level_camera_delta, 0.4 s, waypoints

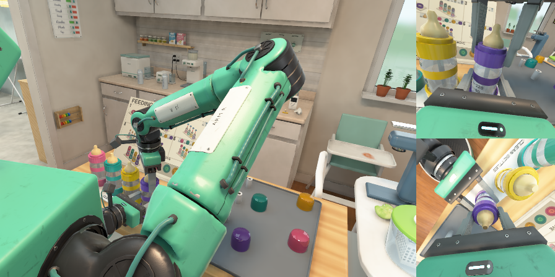R -154 462 645, -1 100 0, -38 0 92, 56. L -154 519 647, 57 10 81, 82 1 -58, 54. Base. Camera 585, 3 42 91, 100 -6 0

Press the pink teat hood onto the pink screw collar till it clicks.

R500500501500502500514 L500500501501497500522 B500500500
